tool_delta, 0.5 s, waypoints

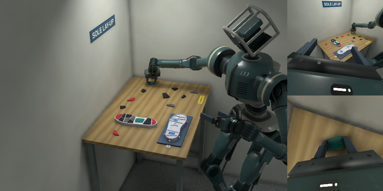R 18 1159 2315, -9 89 45, 98 -1 21, 53. L 280 839 1312, -60 7 80, 78 31 55, 110. Base. Camera 1179, -2 49 87, 100 4 0

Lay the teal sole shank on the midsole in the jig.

R506500488499500499494 L501501500500500500500 B500500500
